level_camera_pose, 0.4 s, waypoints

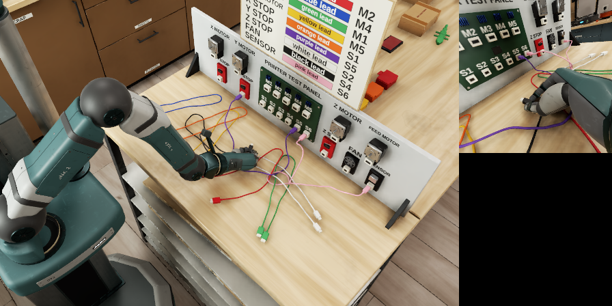R 54 997 792, 26 56 78, 95 0 -31, 1, tips 17 33 126, 16 56 126, 6 44 67. Base. Camera 1009, -1 78 62, 100 1 0
R514749448526556578595500469001t500500500i500500500m500500500 B500500500

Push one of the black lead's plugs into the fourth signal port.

R516751447534539585593500463000t499509497i501493498 B500500499
